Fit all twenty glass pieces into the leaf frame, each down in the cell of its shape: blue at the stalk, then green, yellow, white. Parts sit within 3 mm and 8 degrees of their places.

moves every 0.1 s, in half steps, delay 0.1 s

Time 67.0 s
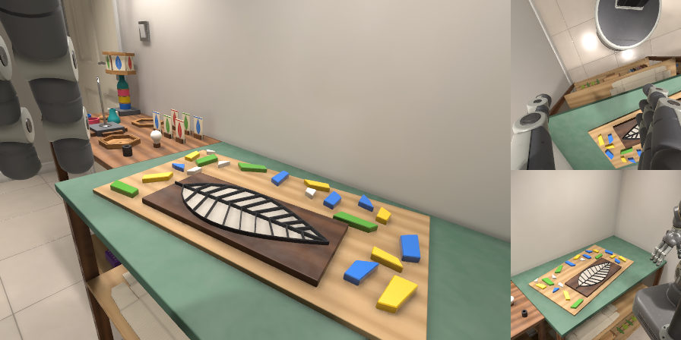C524 R470519268500600500457500590152t500408676i530590678m500590678r470590678e401380280

hold
Ri500503499r500503499
Ri500513494r500513494
Ri500520490r500520490
Ri500527483r500527483
Ri500521485r500521485
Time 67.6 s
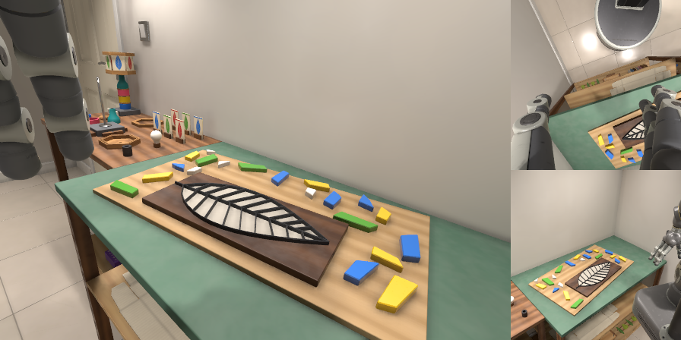C524 R470519268500600500457500590152t500408676i530606671m500590678r470606671e401380280

Ri500514489r500514489
Ri500507494r500507494
hold
Rt500501500m500499500
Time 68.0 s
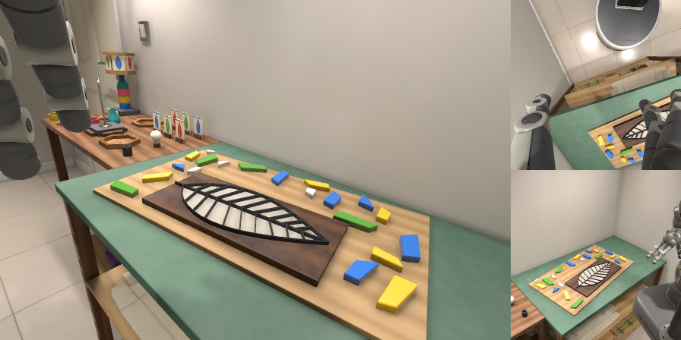C524 R470519268500600500457500590152t500407676i530624657m500590678r470624657e401380280

R500500508500498500500t500509500m500491500
R501502520500496500500t500512500m500488500
R501504540500492500500t500511499m500489499
R503508564501488501500t500509499m500490499
R505510588501482501500t500507500m500489500
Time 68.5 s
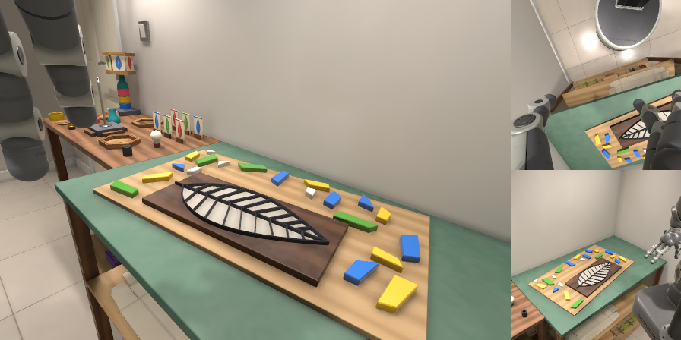C524 R470520273500600500453500589136t500419676i530625657m500578678r470625657e402380282

R506512602500478500500t500507500m500488500
R506512607500478500500t500507500m500488500
R506512610501478501500t500507500m500488500
R506512607504478501500t500508500m500488500
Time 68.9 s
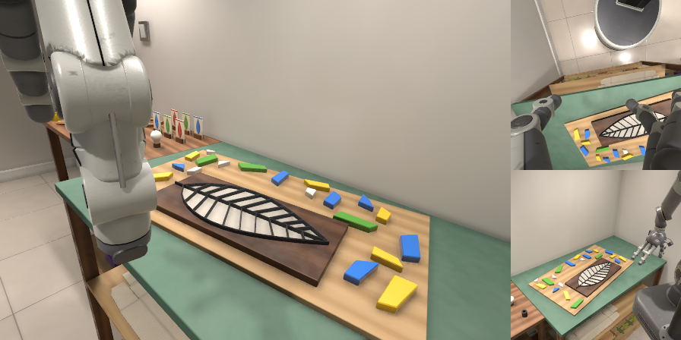C524 R472522294499600500441499580113t500427676i530625657m500564678r470625657e404382289

R506514607503478500500t500508499m500488500
R506512610503478500500t500509500m500488497
R504512609501478501500t500509500m500488491
R506512607501478501500t500510500m500487485
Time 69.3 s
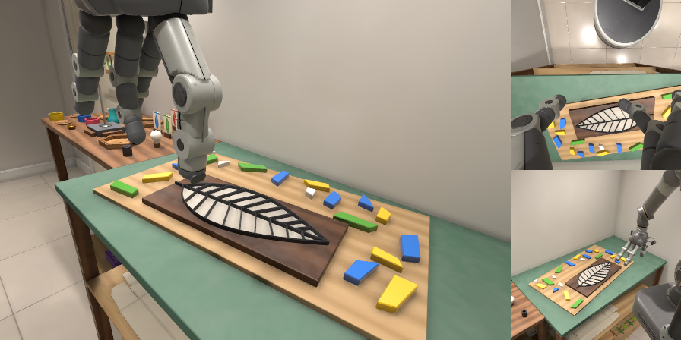C524 R473525319498600502428497569090t500436676i530625657m500549677r470625657e408385297

R506512607501478501500t500510500m500488486e520526549
R506512602503480500500t500510500m500489491
R505510590503482500500t500510495m500490496
R503508566503486500500t500512490m500494499
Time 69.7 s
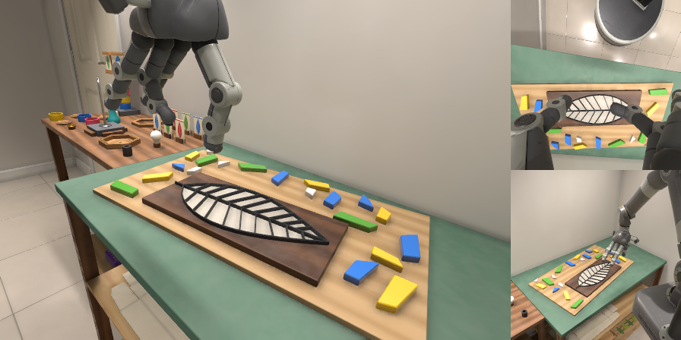C524 R474528342497600502417496556062t500447676i530625657m500532661r470625657e413391307

R503504541501492501500t500511486m500495500
R502502521500496500500t500513486
Rt500510491
Rt500508496
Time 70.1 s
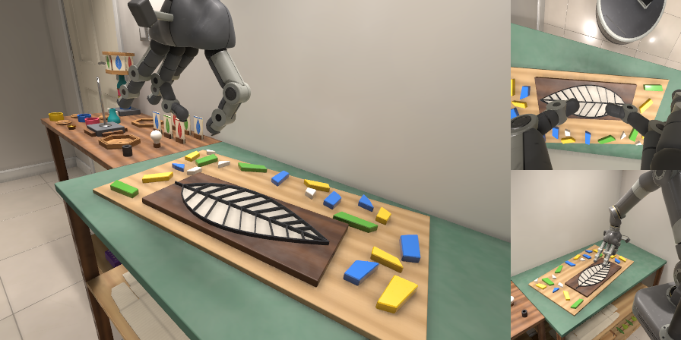C524 R475529353496600502413496550039t500463662i530625657m500525660r470625657e415395312

Rt500506499
Rt500505500
Rt500504500
B502500496
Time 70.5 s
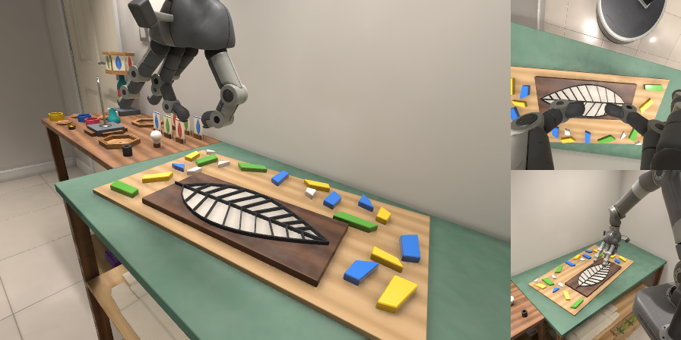C524 R475529353496600502413496550029t500472658i530625657m500524660r470625657e415395312

B506500485
B512500470
B517499457
R503502497 B521499446
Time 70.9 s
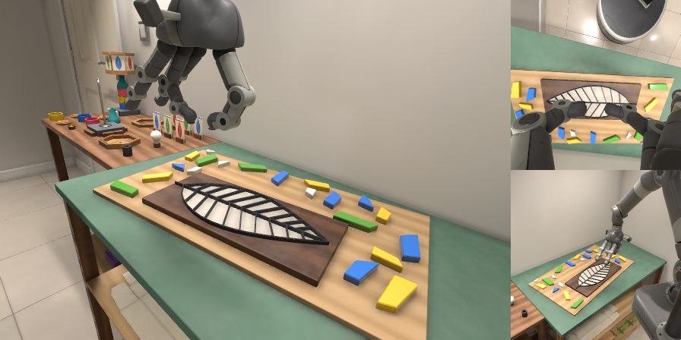C524 R482529346497600502417496555028t500473658i530625657m500524660r470625657e422395307

R503500497 B525499438
B528498432
R501500499 B528498429
B528498431
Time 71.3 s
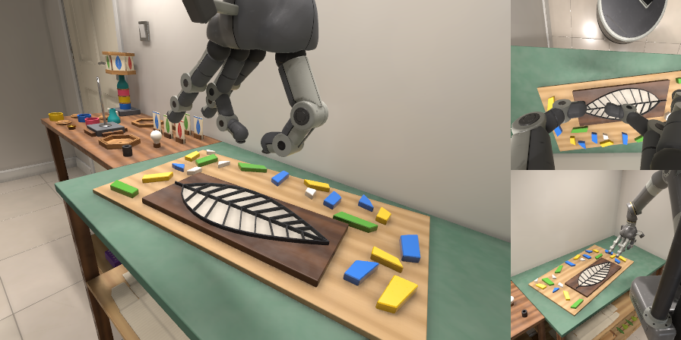C524 R501529324497600503427496568028t500473658i530625657m500524660r470625657e434395298

B526498435
B523499442
B520499452
R499500501 B515499463
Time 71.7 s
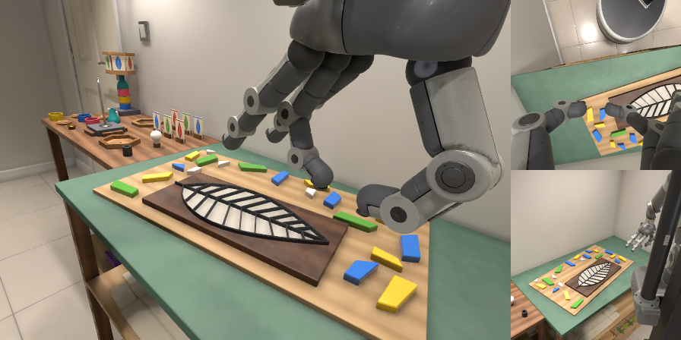C524 R518529294497600503442495582028t500473658i530625657m500524660r470625657e446395282

B509499476
R497498503 B504500492
R497498506 B504500508
B509500525
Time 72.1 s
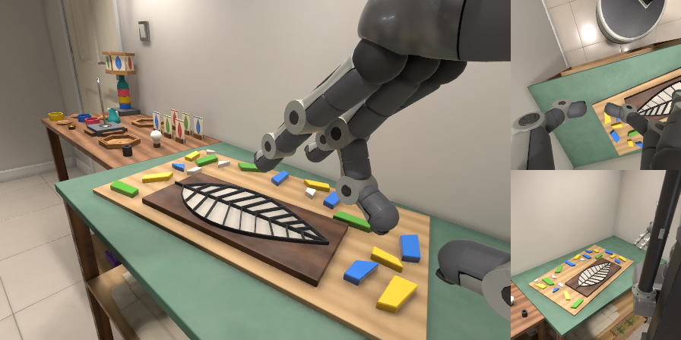C524 R523529283497600504449495586028t500473658i530625657m500524660r470625657e451395276

B517500541
R503502503 B523501554
B526501563
B527501566
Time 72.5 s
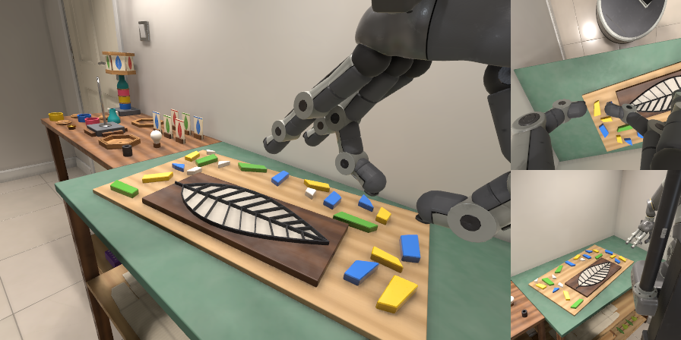C524 R530530304497600504438495578028t500473658i530625657m500524660r470625657e461395289

R500498500 B526501566
B524501562
B520501551
B515501537
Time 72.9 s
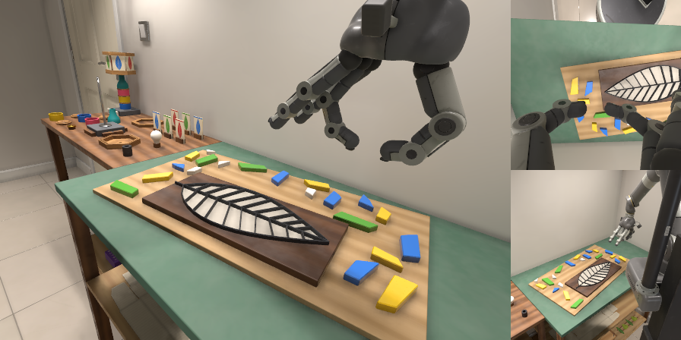C524 R534529335496600502424496565028t500473658i530625657m500524660r470625657e469395306

B508500520
R500500494
hold
hold
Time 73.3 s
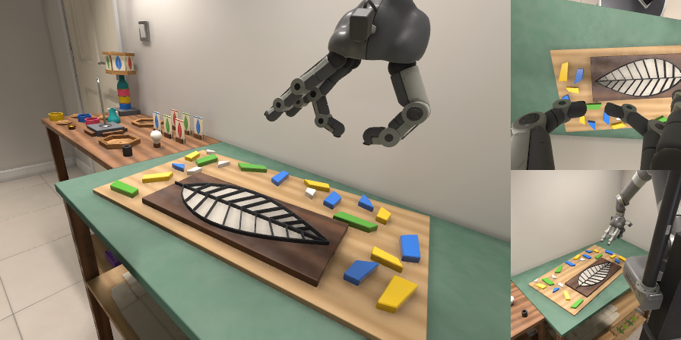C524 R534530343496600502421496561028t500473658i530625657m500524660r470625657e470395310

hold
hold
hold
hold
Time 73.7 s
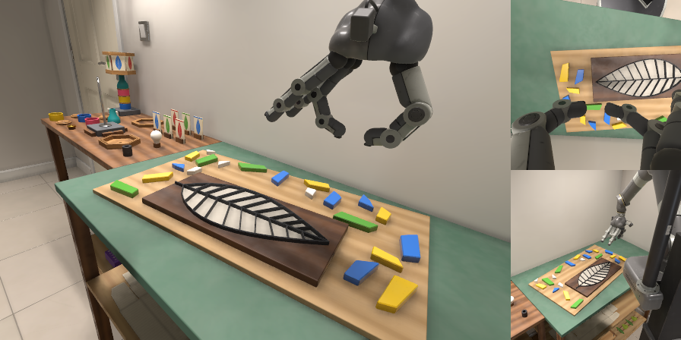C524 R534529343496600502421496561028t500473658i530625657m500524660r470625657e470395309

hold
hold
R502504507
R505508518
R511516538
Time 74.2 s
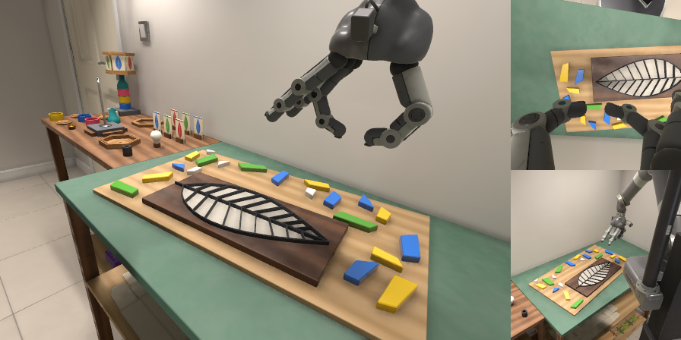C524 R535530343496600502421496561028t500473658i530625657m500524660r470625657e470395310

R516522553
R520530566
R523538572
R523548574
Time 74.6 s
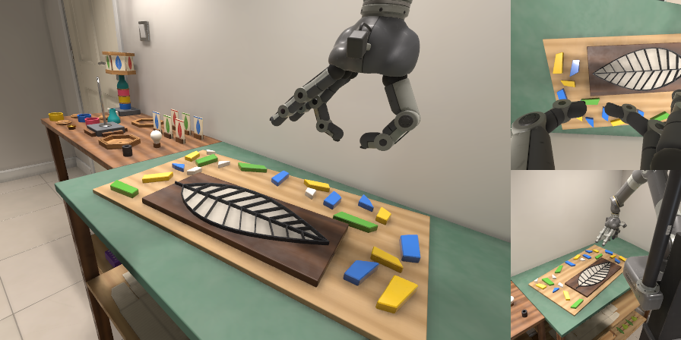C524 R538535354496600502421495561028t500473658i530625657m500524660r470625657e475402316

R523554577
R523560577
R523564577
R522564576
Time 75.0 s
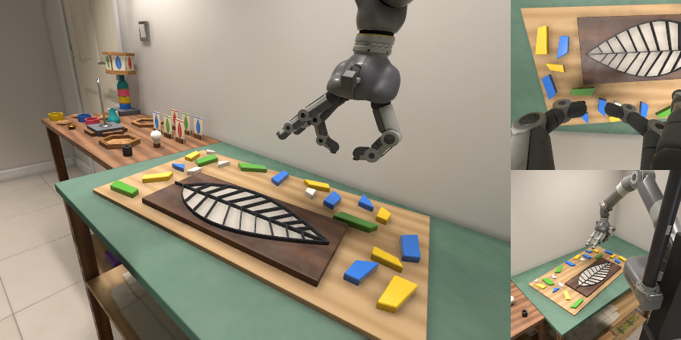C524 R544548373496600502421495561028t500473658i530625657m500524660r470625657e483421330

R523562574
R522560567
R519558559503502497500
R514550541
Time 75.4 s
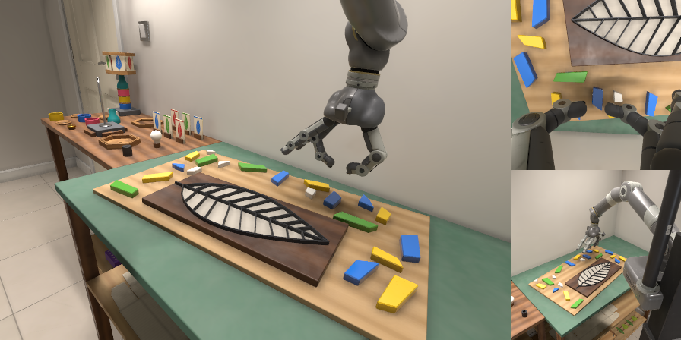C524 R548560388496600502421495561028t500473658i530625657m500524660r470625657e486436337

R509540522
R505532510
R501526501
R500516500
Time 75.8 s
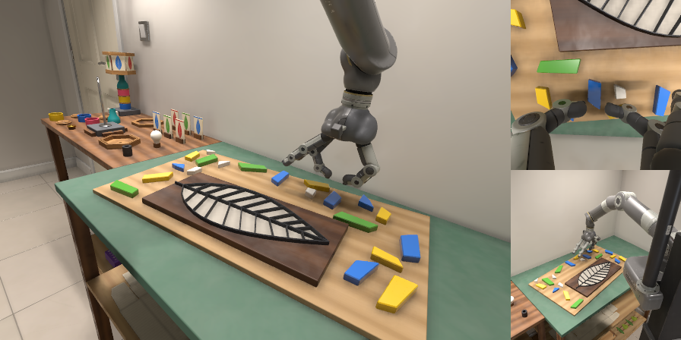C524 R550570394496600502421496562028t500473658i530625657m500524660r470625657e487447342

R501508499
R501504499
hold
hold
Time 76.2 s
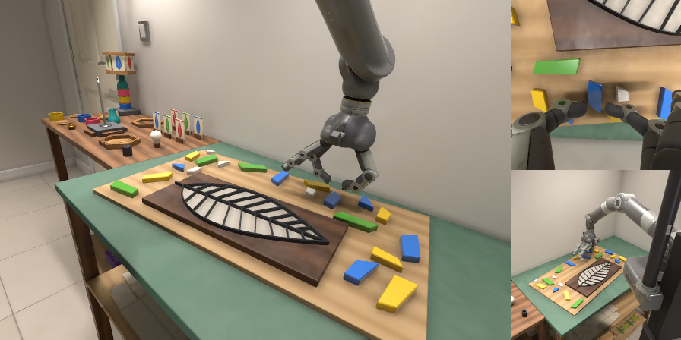C524 R550573394497600503421496562028t500473658i530625657m500524660r470625657e487449342

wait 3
R499508501
R499516501
R499522499
R500522500499498501500
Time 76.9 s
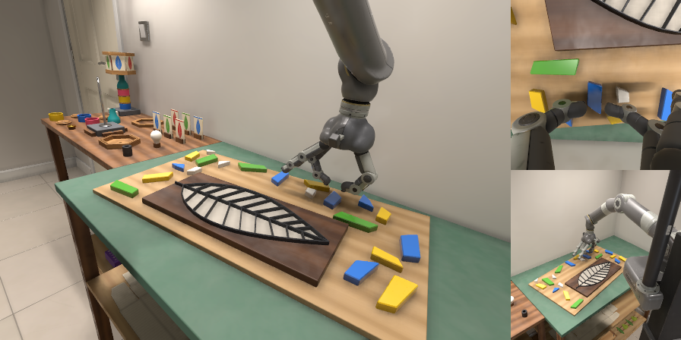C524 R550575394497600503421496562028t500473658i530625657m500524660r470625657e487451342

R500526500
R500528500500500500500
R500522500
R500514500
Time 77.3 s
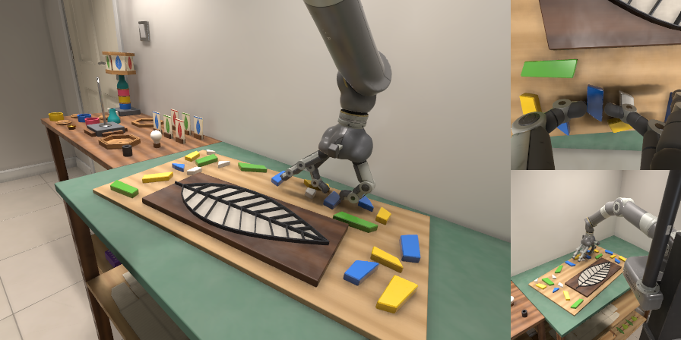C524 R550581394496600502421495561028t500473658i530625657m500524660r470625657e488457343

R500508500
hold
hold
hold
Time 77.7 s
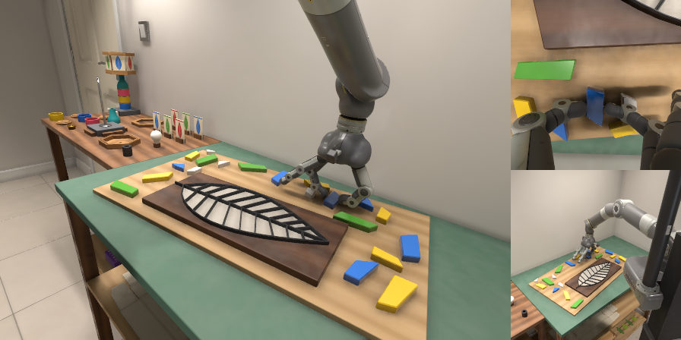C524 R550582394496600502421496561028t500473658i530625657m500524660r470625657e488458343

Rt500504500m500495500
hold
Rm500495500
Rt500499500m500499500
Rt500503498i500497503m500492496r500497503
Rt500508496i500493506m500485492r500493506
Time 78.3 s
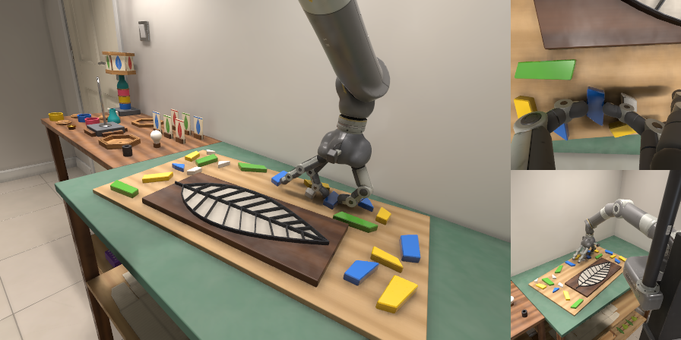C524 R550582394496600502421496561022t500475658i530625657m500521661r470625657e488458343

Rt500511494i500493506m500481489r500493506
Ri500492506r500492506
R500496500t500513493i500492506m500480489r500492506
R500488500i500492506r500492506
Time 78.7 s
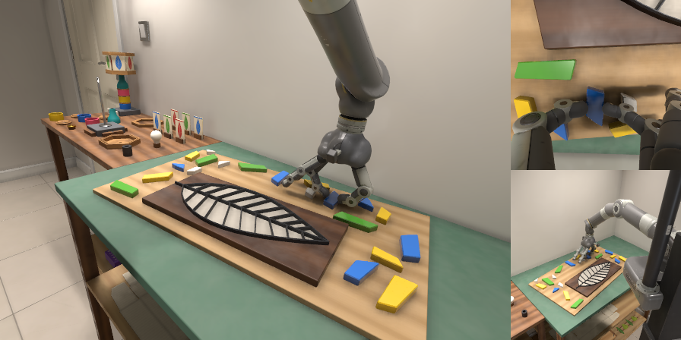C524 R550582394496600502421496561022t500475658i530617663m500520660r470617663e488458343

R500476500i500492505r500492505
R499466499i500492505r500492505
R496458499500504500500i500492505r500492505
R487458496500514500500i500492505r500492505
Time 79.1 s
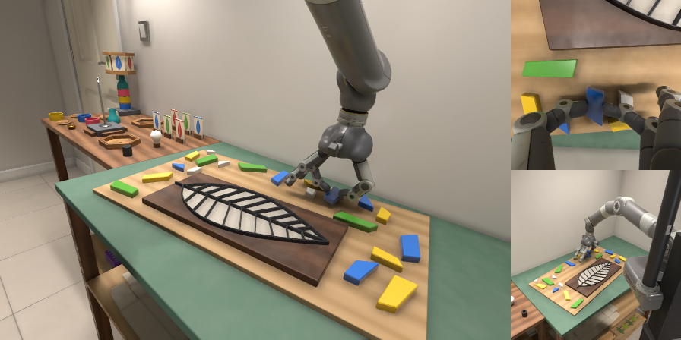C524 R550577394496600502421496562022t500475658i530606671m500520660r470606671e487451342

R472462495500528500500
R452470493500546500500e473428511
R437474490499560501500e465424514
R425474489499572501500e457420517
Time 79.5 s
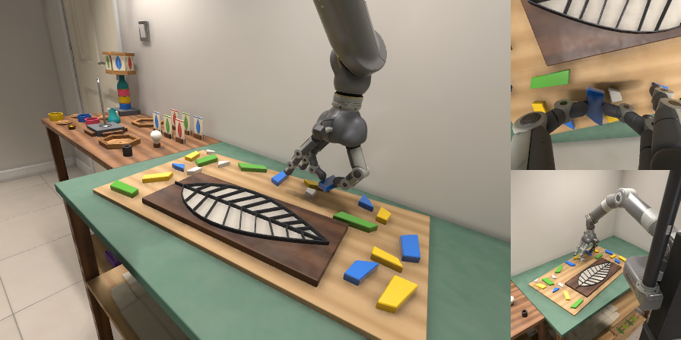C524 R542569393498600504441496581022t500475658i530599675m500520660r470599675e482435343

R419480487500578500500e450424521
R416492487500580500500e447440527
R418498488500580503500e446454531
R420500488500580503500
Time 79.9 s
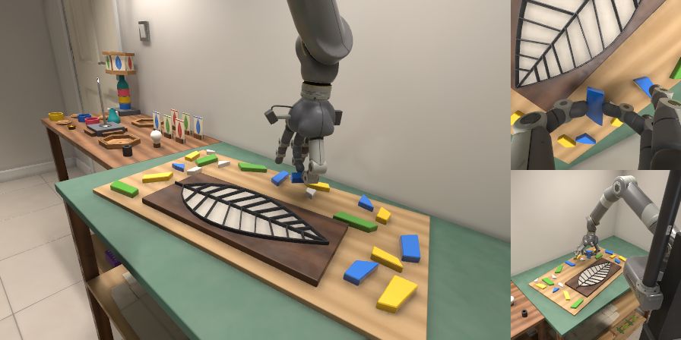C524 R526566390500600505490495599022t500475658i530599675m500520660r470599675e473424347

R419500487499578501500
R416500487499578501500
R418500488499578501500
R420500488499580501500
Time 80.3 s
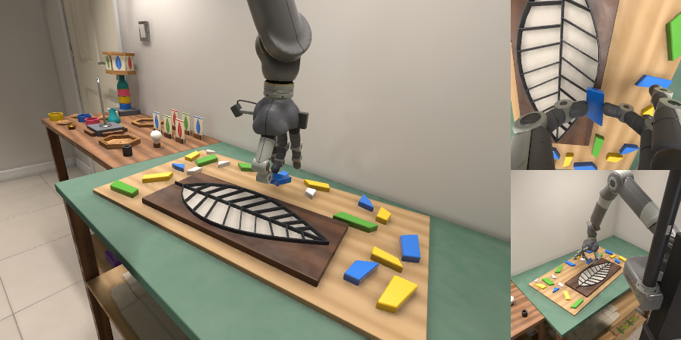C524 R508566387502600505549495587022t500475658i530599675m500520660r470599675e460415354

R420500488497580500500
R418502488497578500500
R418508488500578500500
R420514488500580500500
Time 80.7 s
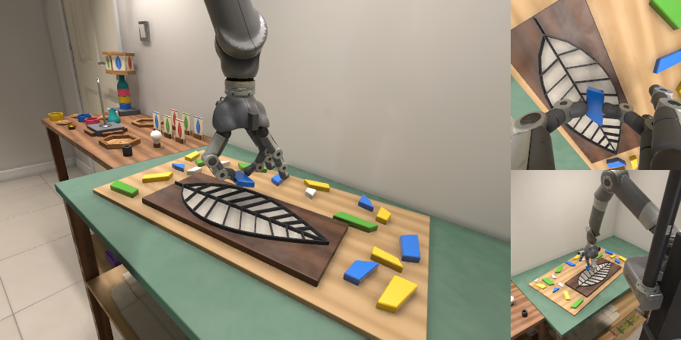C524 R488567384504600502594496535022t500475658i530599675m500520660r470599675e441410363

R423518488499574501500e432506534
R432522491499566501500e443512531
R448520494500550500500e460512522
R467516494500532500500
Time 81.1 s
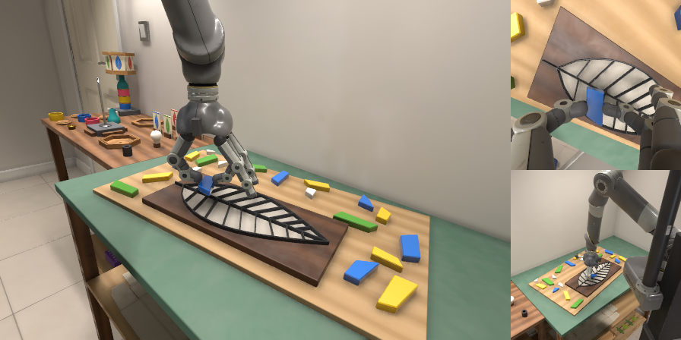C524 R473570382504600499599496485022t500475658i530599675m500520660r470599675e431411368

R483510495500518500500
R493504499
hold
hold
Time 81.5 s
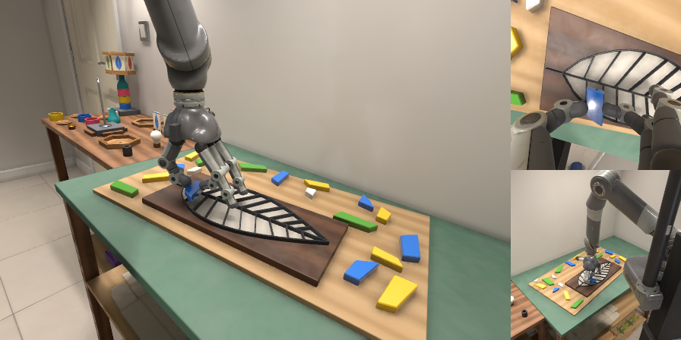C524 R468573381504600499595496469022t500475658i530599675m500520660r470599675e428413370

R501500499500500500500
Ri500509494m500480490r500509494
Ri500511493r500511493
Ri500511493r500511493
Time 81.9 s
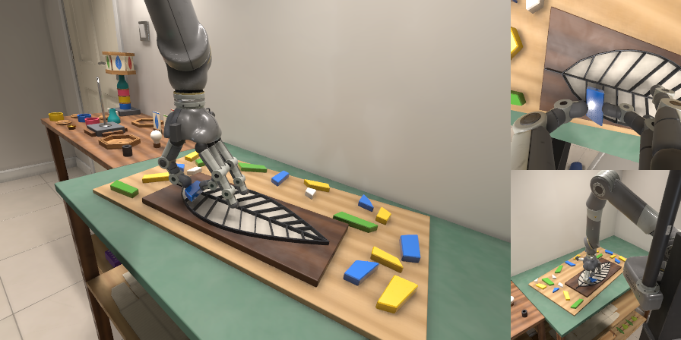C524 R468573381504600499595496469022t500475659i530603672m500520661r470603672e428413370

Ri500511493r500511493
Ri500511492r500511492
Ri500510492r500510492
Ri500509493r500509493
